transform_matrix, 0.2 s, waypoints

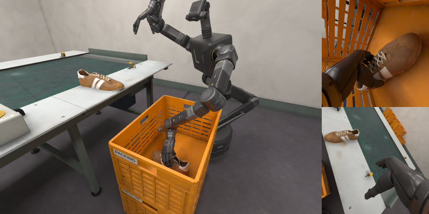R 530 -96 1048, 0 0 -100, 100 -10 0, 96, tips 15 -12 123, 21 106 124, 4 106 125, -13 107 122, -28 104 102. L 506 409 378, -27 36 -89, -81 -59 1, 68, tips 15 -5 124, 20 -88 125, 4 -87 126, -13 -84 122, -28 -83 109. Camera 746 969 1113, -26 -82 -51, -96 29 0
right matrix: 0.097 0.995 0.002 0.530 0.995 -0.097 0.002 -0.096 0.002 0.001 -1.000 1.048; gripper: 0.096; thumb: 0.015 -0.012 0.123; index: 0.021 0.106 0.124; middle: 0.004 0.106 0.125; ring: -0.013 0.107 0.122; little: -0.028 0.104 0.102
left matrix: 0.523 -0.808 -0.273 0.506 -0.721 -0.590 0.365 0.409 -0.455 0.006 -0.890 0.378; gripper: 0.068; thumb: 0.015 -0.005 0.124; index: 0.020 -0.088 0.125; middle: 0.004 -0.087 0.126; ring: -0.013 -0.084 0.122; little: -0.028 -0.083 0.109

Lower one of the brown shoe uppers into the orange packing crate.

right matrix: 0.097 0.995 0.001 0.530 0.995 -0.097 0.003 -0.096 0.003 0.001 -1.000 1.048
left matrix: 0.523 -0.808 -0.271 0.505 -0.721 -0.589 0.365 0.409 -0.454 0.004 -0.891 0.377; gripper: 0.053; thumb: 0.016 -0.030 0.122; index: 0.021 -0.074 0.125; middle: 0.004 -0.080 0.125; ring: -0.012 -0.081 0.122; little: -0.027 -0.084 0.109
